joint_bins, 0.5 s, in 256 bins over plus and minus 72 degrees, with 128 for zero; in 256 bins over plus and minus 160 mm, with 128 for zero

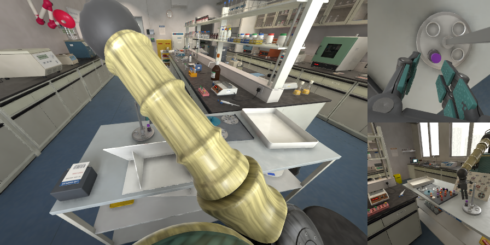R joints 132 -12 -27 88 43 -61 45, 823 -297 123, -2 16 -99, 99 13 0, 41. Torso joints 594. Base. Head -37 36. Camera 120 -54 608, 65 -49 -59, -60 -80 0

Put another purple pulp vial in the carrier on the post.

144 128 129 153 117 144 116 94 128 128 128 128 128 128
